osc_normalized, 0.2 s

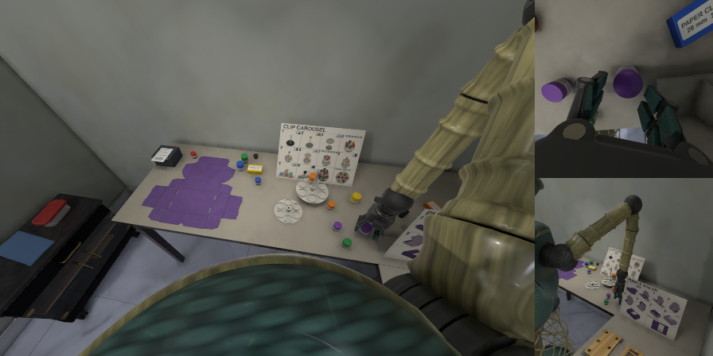R 369 -500 53, 0 1 -100, -68 -73 0, 62. Base. Camera 126 -16 780, 64 -12 -76, -19 -98 0

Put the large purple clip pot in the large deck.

[0.001, -0.002, 0.002, -0.002, -0.012, -0.014, 0.34, 0.000, 0.000, 0.000]
